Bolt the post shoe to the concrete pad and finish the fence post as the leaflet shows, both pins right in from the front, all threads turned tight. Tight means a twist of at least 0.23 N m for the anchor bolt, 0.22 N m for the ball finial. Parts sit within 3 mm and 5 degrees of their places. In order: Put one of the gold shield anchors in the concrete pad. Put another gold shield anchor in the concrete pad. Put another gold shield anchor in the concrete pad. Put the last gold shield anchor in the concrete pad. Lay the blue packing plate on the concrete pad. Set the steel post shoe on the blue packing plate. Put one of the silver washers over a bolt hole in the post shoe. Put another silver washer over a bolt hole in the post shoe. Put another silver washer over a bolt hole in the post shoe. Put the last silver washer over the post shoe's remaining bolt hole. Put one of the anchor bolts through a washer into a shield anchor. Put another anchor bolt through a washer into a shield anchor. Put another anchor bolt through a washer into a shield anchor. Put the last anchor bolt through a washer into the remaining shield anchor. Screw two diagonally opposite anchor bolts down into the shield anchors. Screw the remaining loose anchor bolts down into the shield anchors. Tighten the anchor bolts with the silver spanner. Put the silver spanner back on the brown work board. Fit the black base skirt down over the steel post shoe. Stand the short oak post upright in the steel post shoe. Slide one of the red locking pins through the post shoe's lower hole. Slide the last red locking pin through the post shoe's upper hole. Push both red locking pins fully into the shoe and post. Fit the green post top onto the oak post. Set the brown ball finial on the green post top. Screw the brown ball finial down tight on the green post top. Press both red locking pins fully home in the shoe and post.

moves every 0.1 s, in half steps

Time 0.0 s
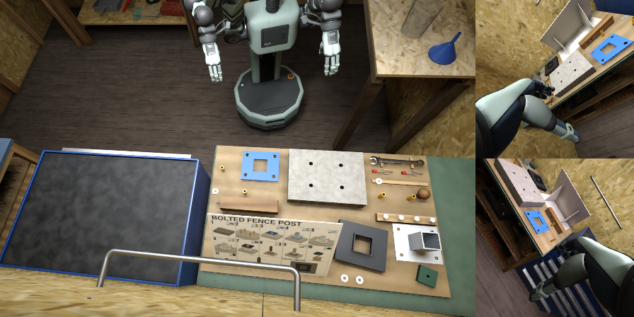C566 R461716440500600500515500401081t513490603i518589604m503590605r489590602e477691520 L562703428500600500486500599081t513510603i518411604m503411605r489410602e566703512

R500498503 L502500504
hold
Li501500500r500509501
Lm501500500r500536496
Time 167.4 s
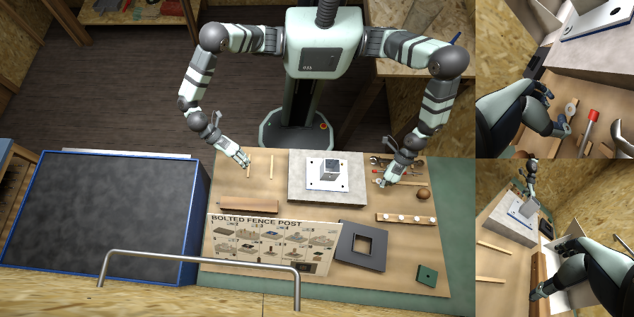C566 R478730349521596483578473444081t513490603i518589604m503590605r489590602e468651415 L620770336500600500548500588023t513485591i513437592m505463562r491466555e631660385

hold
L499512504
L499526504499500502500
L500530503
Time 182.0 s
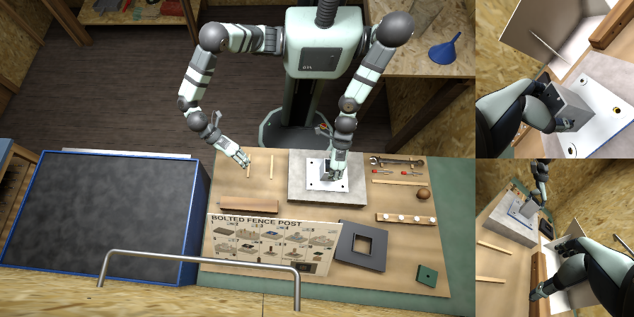C566 R477730349521596483578473444081t513490603i518589604m503590605r489590602e468651415 L565747341500600501511499599051t512492605i517427607m504428605r489428602e592643401

hold
Li499512500m500517496r501506499
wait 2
Lt502476496i500506500m500509499r500503500
Lt501500500i501500500m501500500r500500501
Lt500501500i500499500r500499500
Lm500499500r500499500
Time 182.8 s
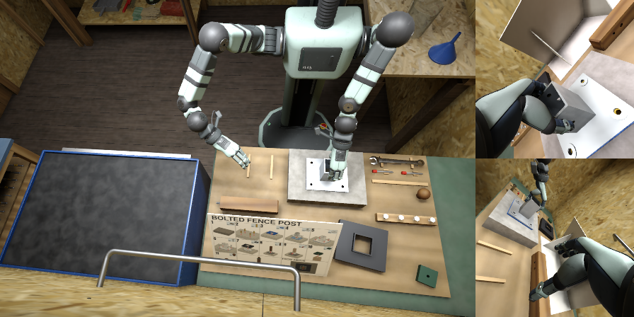C566 R477730349521596483578473444081t513490603i518589604m503590605r489590602e468651415 L565747340500600500511500599055t512495604i517427607m504428605r489427602e592643401

Lt500499500i500499501m500499500r500499500
L500500503i500498501m500498500r500498500
Lt501502500i500495500m500495500r500495500
Lt501506499i500492498m500492500r500492500
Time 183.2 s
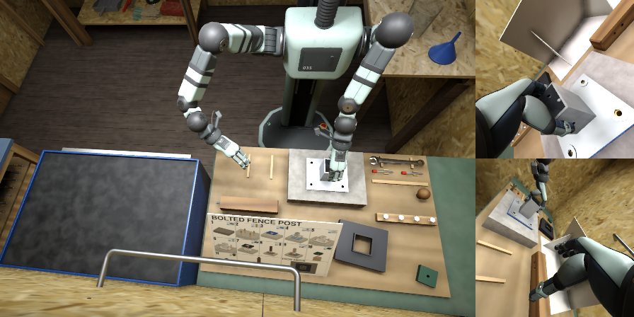C566 R477730349521596483578473444081t513490603i518589604m503590605r489590602e468651415 L565747340500600500510500599062t511497604i517421607m504425605r489425602e592643401

Lt502511499i501490497m500490500r500490500
Lt501511500i501489497m500491500r500491500
Lt500506500i501492497
Lt500501501i500496499m500499500r500499500
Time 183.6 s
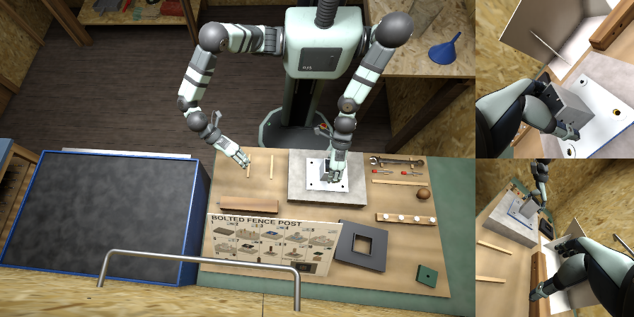C566 R477730349521596483578473444081t513490603i518589604m503590605r489590602e468651415 L565747341499600500510500599081t513509604i518409604m504414605r489413603e592643401

Li500501501
Lt500498501
hold
hold
hold
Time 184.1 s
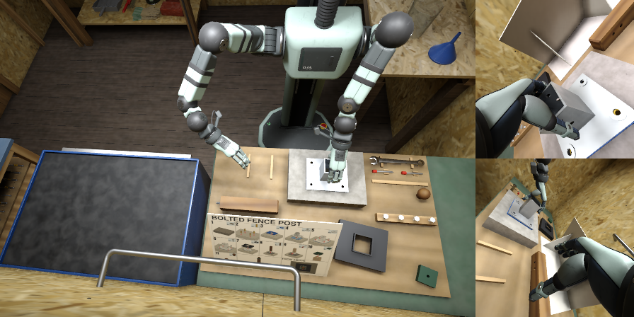C566 R477730349521596483578473444081t513490603i518589604m503590605r489590602e468651415 L565747340500600500510500599081t513507604i518411604m504415605r489414603e592643401

L502484501
L503470503
L503460503
L503460503
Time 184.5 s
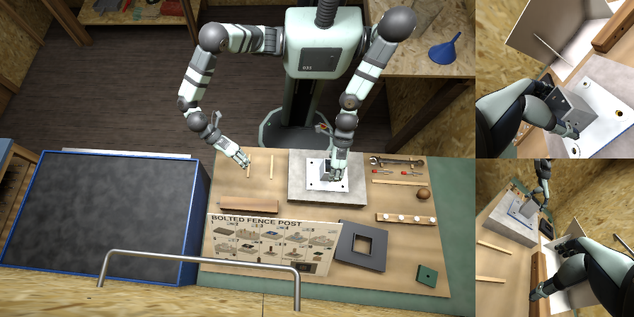C566 R477730349521596483578473444081t513490603i518589604m503590605r489590602e468651415 L565743340500600500510500599081t513507604i518411604m504415605r489414603e594640404

L502464501
L502472501i500501500
L502484501i500501501
Li500502501
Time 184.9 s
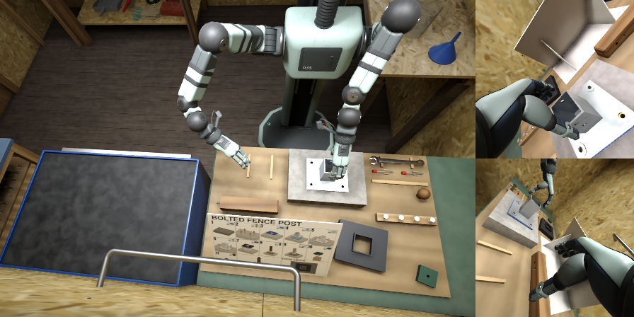C566 R477730349521596483578473444081t513490603i518589604m503590605r489590602e468651415 L565736340499600500511500599081t513507604i518412604m504415605r489414603e595638407

hold
Li500503501
hold
Lt500501500i499501500m500505500r500501500
